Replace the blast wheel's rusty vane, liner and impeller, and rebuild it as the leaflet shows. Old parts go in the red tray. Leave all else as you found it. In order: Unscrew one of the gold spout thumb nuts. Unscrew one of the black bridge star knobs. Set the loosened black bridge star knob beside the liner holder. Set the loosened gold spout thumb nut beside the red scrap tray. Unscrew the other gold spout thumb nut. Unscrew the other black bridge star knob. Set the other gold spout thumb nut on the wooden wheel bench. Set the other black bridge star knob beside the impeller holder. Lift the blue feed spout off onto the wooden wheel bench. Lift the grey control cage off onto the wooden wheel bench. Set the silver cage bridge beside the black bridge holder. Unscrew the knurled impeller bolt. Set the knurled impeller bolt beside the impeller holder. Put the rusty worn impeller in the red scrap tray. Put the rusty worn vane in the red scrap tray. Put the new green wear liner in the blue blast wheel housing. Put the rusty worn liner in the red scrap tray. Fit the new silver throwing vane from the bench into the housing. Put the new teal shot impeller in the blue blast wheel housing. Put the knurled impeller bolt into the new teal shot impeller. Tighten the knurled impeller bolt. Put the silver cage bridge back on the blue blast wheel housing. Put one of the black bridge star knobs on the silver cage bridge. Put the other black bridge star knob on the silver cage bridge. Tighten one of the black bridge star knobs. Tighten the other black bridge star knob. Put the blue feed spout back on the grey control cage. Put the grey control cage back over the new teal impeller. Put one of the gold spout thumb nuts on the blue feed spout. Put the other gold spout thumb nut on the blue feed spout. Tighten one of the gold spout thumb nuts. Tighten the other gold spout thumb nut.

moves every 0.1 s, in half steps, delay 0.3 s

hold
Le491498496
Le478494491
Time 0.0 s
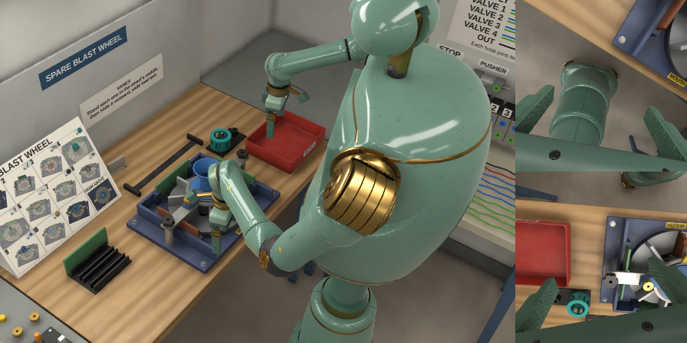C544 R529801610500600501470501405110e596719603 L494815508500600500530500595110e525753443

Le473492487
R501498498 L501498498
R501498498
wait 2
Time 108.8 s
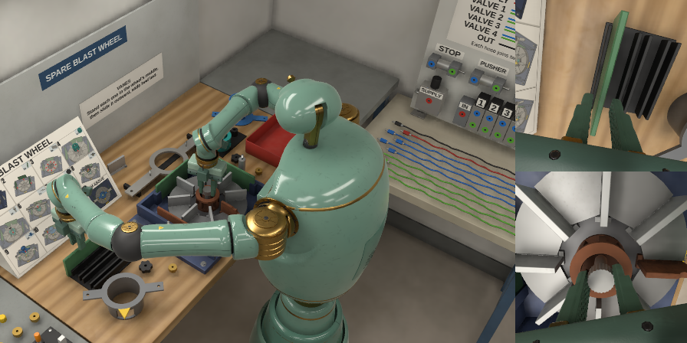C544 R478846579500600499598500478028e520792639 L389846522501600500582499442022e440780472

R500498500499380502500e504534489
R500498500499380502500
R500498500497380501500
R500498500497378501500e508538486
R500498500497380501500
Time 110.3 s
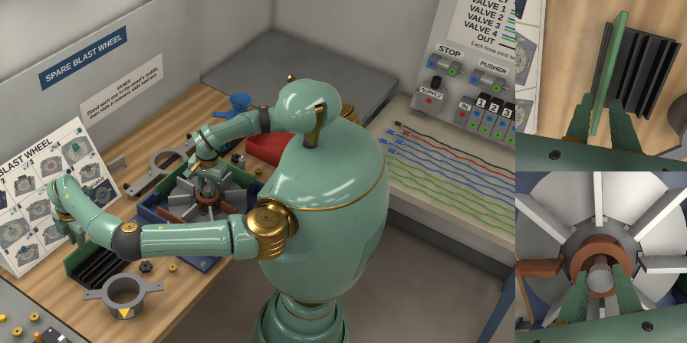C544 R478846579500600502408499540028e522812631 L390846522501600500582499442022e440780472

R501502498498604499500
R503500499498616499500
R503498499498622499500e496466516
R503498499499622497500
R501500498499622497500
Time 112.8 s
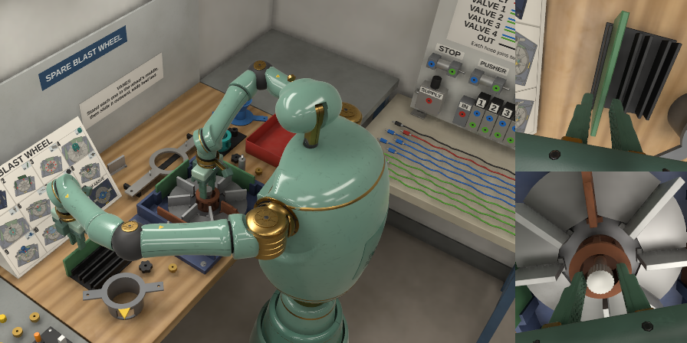C544 R478846579498600500442499419038e517772637 L389846522501600500582499442022e440780472

hold
R502498501500492500462
R501498503500480500500
R499498502500442500500
R500498500500404500500e505534510
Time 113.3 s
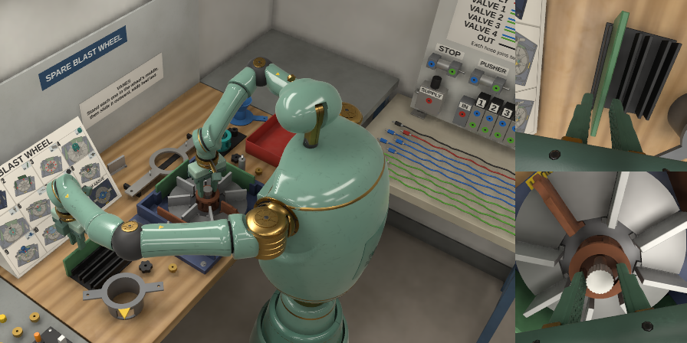C544 R477846579499600500419499442038e516769636 L389846522501600500582499442022e440780472

R500498500499384502500
R500498500499380502500
R502498501499380502500
R502498501499382502500
R502498501497382501500
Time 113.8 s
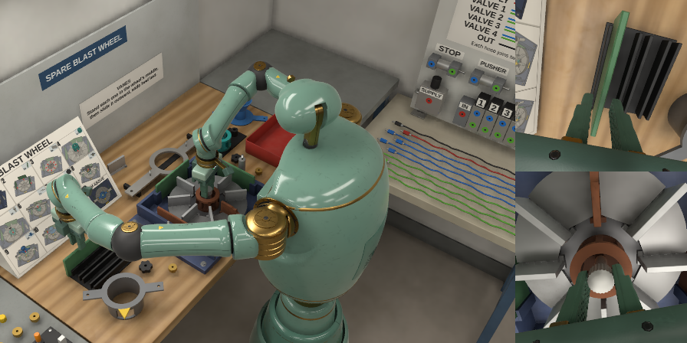C544 R478846579499600500467500406028e517775638 L389846522501600500582499442022e440780472

R502498501497382501500e509540505
R502498501497380501500
R502498501497380501500
R502498501497380501500
R502498501497382501500
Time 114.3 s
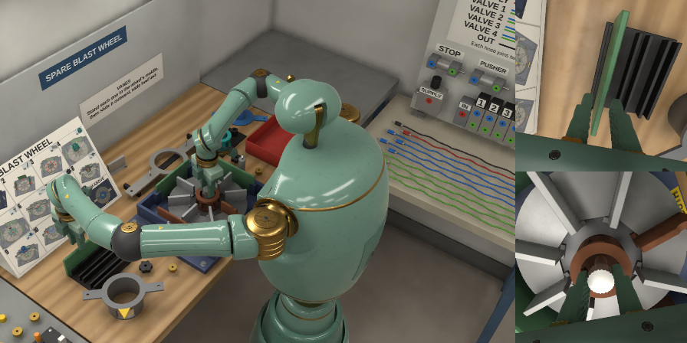C544 R478846579500600500568500426028e518783639 L389846522501600500582499442022e440780472

R501498503497382501500e507538498
R501498503497382501500
R501498503497380501500
R501498503497380501500
R501498503499382502500e507536492
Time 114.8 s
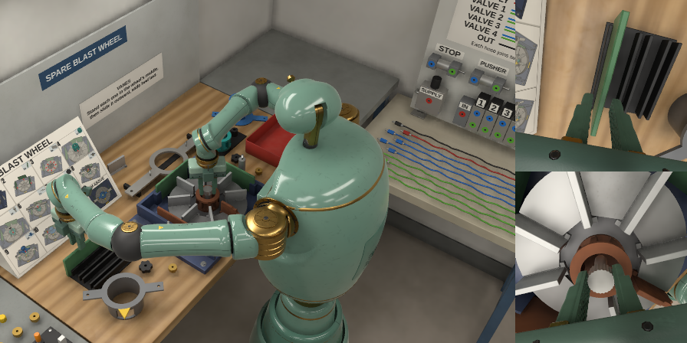C544 R478846579500600500597500525028e519792638 L389846522501600500582499442022e440780472

R501498503499382502500
R501498503497382501500
R501498503497382501500e506538490
R501498503497382501500
R501498503497380501500
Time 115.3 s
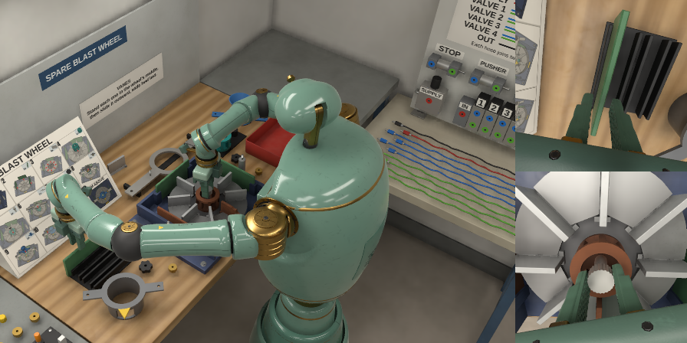C544 R478846579501600500524499597028e520800636 L389846522501600500582499442022e440780472

R502498501497380501500
R502500501497388501500
R502500501497430501500
R502500501497474501500
hold
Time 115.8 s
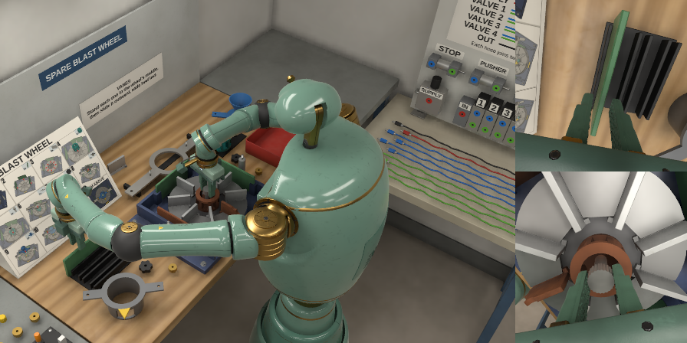C544 R478846579501600502425499566028e521809633 L389846522501600500582499442022e440780472

R502500501498500499500
hold
hold
R502500501500500500500
hold
hold
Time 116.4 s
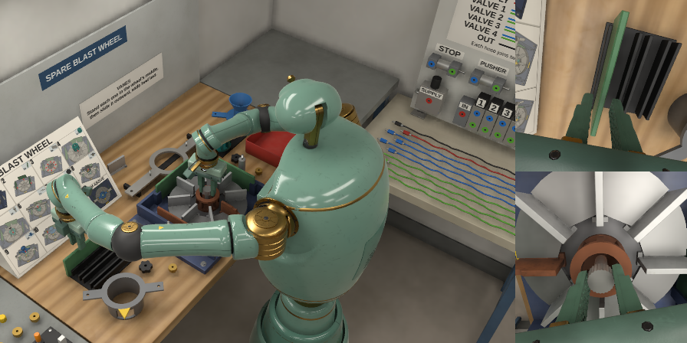C544 R478846579500600501408499539028e522811632 L389846522501600500582499442022e440780472

hold
R502500501500500500500
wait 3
R502500501500508500511
R502500501498540499500
R502500501498574499500
R502498501499602497500e497470514
R503498499501616498500
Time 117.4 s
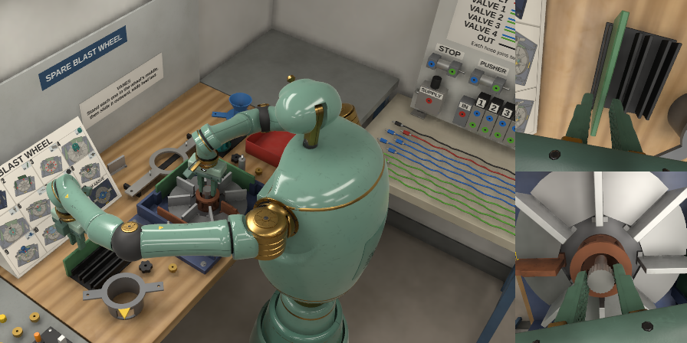C544 R478846579500600501410499543039e522811632 L389846522501600500582499442022e440780472

R501498498501622498500
R501498498500622500500e495466513
R500498500500624500500
R502498501501622498500
R501498498501622498500e495466509
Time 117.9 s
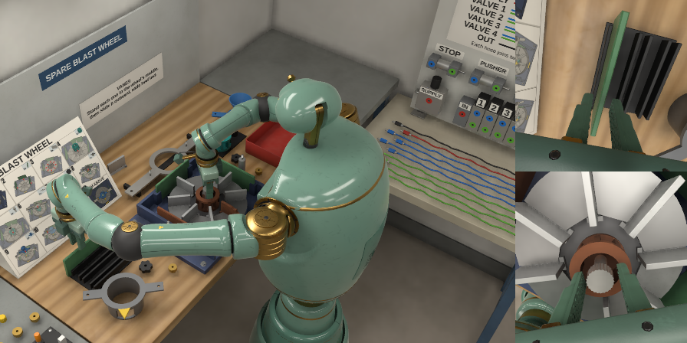C544 R478846579501600500485500599039e521803636 L389846522501600500582499442022e440780472

R501498498501624498500
R500500500501624498500
R500498500501622498500e498468506
R502498501501622498500
R503498499501622498500
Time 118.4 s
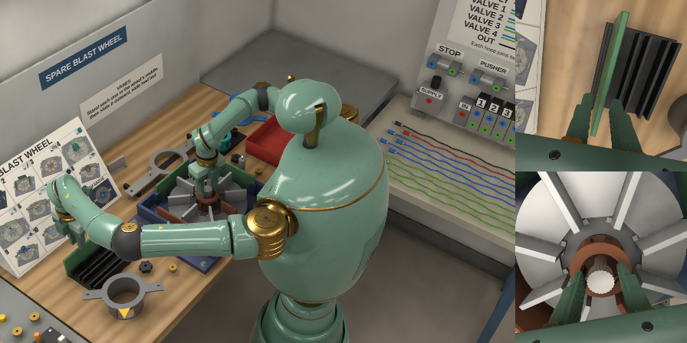C544 R478846579501600499583500557039e520794638 L389846522501600500582499442022e440780472

R500498500501622498500
R500498500501624498500e496470500
R500498500501624498500
R501500498501622498500
R501498498500622500500
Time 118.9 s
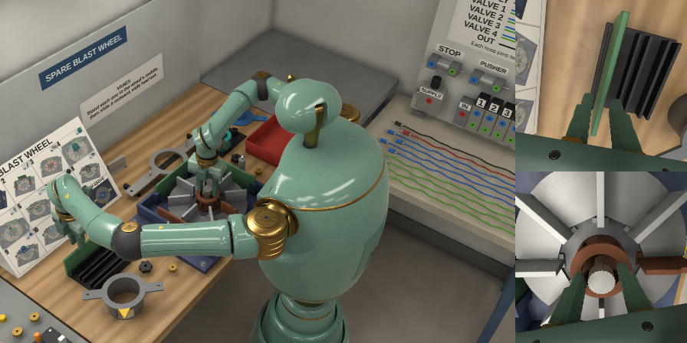C544 R478845579500600499587500451039e519785639 L389846522501600500582499442022e440780472

R500498500500622500500
R502498501501622498500
R502498501501622498500e495470492
R500498500501624498500
R501500498501616498500
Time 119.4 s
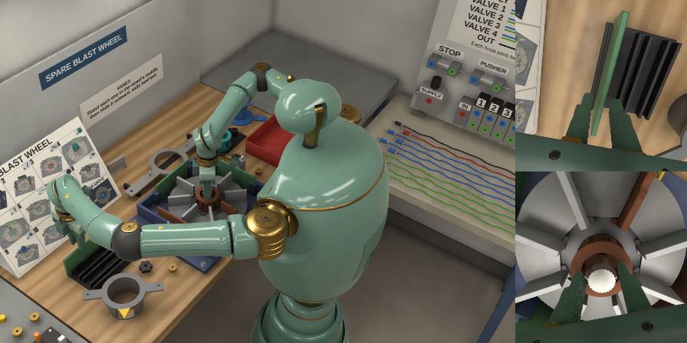C544 R478846579499600499494499400039e518775638 L389846522501600500582499442022e440780472

R502498501500574500500
R502498501
hold
hold
R501500498500492500461
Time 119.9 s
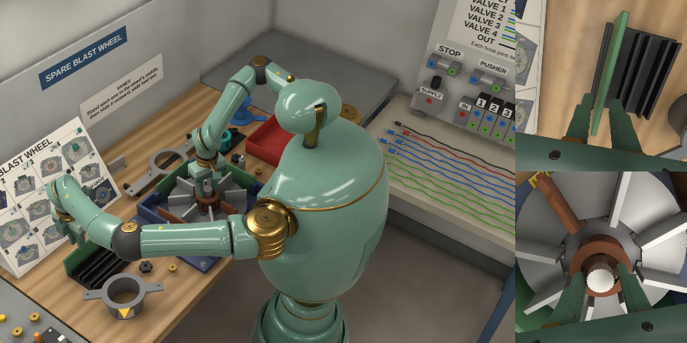C544 R478845579499600500419500442039e516767636 L389846522501600500582499442022e440780472

R501500498500478500500
R501498498500442500500
R501498498500404500500
R503498499500384500500
R503498499499382502500
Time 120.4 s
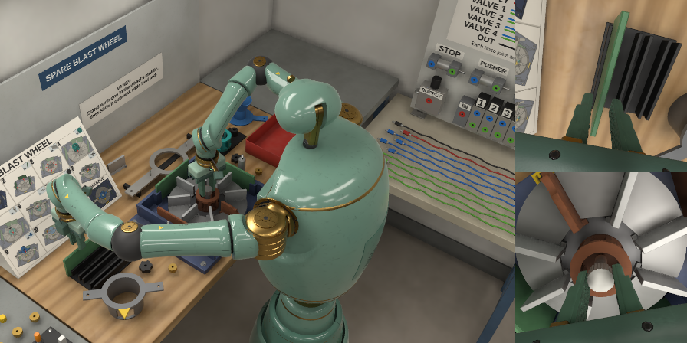C544 R478845579499600500426500433028e516768636 L389846522501600500582499442022e440780472

R503498499499382502500e507540509
R503498499499382502500
R502498501497380501500
R502498501497380501500
R502498501497380501500
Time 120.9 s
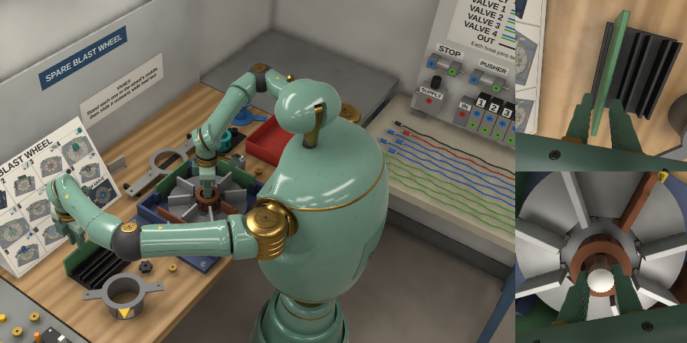C544 R477845579500600500520500402028e517776638 L389846522501600500582499442022e440780472

R504500501497382501500
R504500501497382501500e507542503
R501500503498380499500
R501500503498382499500
R501500503498382499500
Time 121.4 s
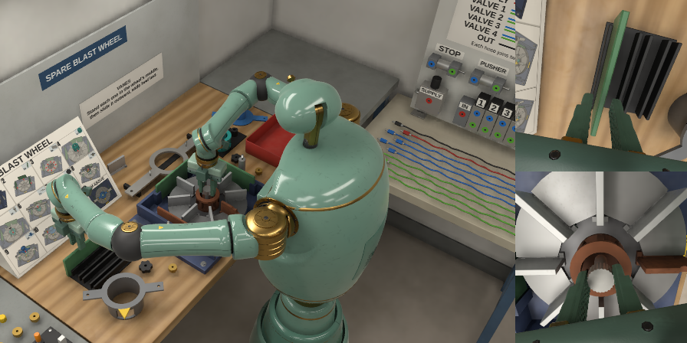C544 R478845579500600500596500472028e518784639 L389846522501600500582499442022e440780472

R501500503498382499500
R501500503498382499500e507540494
R501500503498382499500
R501500503498380499500
R499500502498380499500
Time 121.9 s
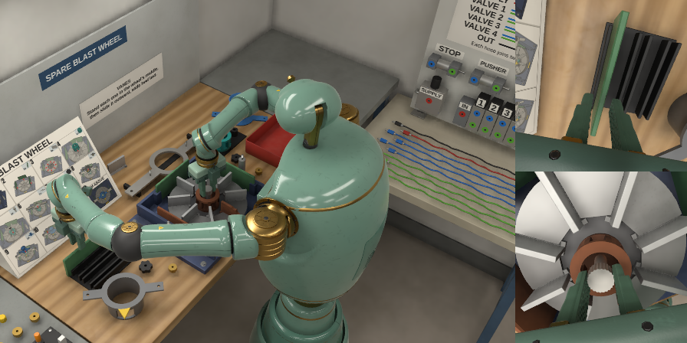C544 R478845579501600500570499571028e519793638 L389846522501600500582499442022e440780472

R499500502497382501500e507540488
R499500502497382501500
R500500500497382501500
R500500500497380501500e508540484
R500500500496388499500
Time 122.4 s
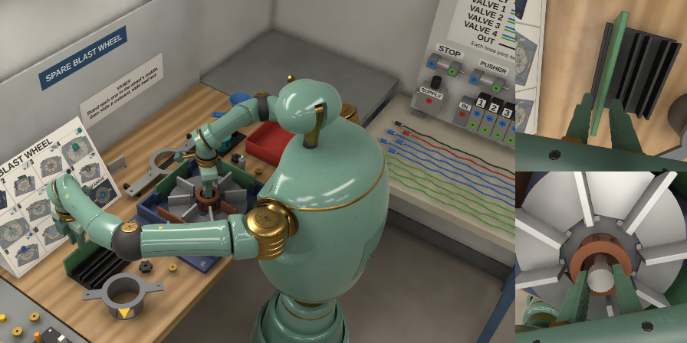C544 R478845579501600501471499596028e520802635 L389846522501600500582499442022e440780472

R500500500496430499500
R501500498498472499500
hold
R501500498498500499500
R501500498498508499511
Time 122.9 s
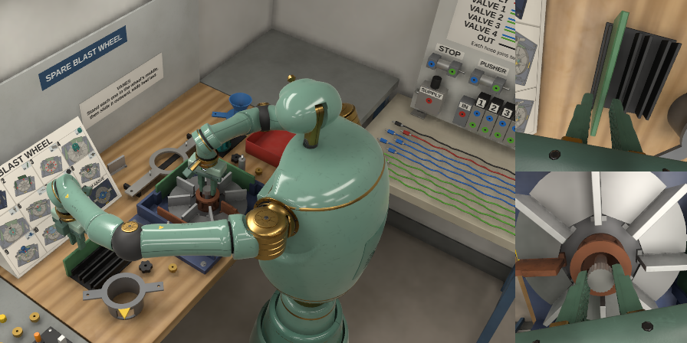C544 R478845579500600502409499541028e522810632 L389846522501600500582499442022e440780472

R501500498498538499500
R501500498497570501500e500488511
R502498501498598499500
R502498501498616499500e496470516
R500498500500622500500
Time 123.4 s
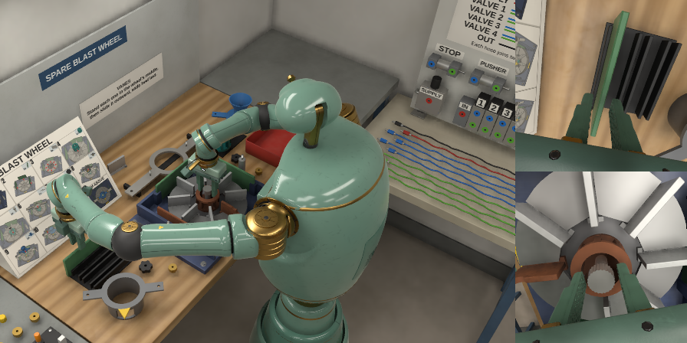C544 R478845579500600501417500555039e522810632 L389846522501600500582499442022e440780472

R501498498501624498500
R500498500501624498500e496464511
R502498501499622497500
R503498499498622499500
R501498498501622498500e497468507
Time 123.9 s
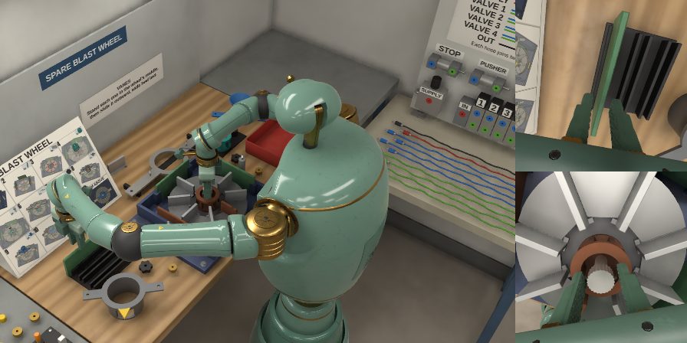C544 R478845579501600500508500600039e520801636 L389846522501600500582499442022e440780472

R500498500501622498500
R500498500501622498500
R500498500501622498500
R501498498501622498500e497470503
R501498498501624498500
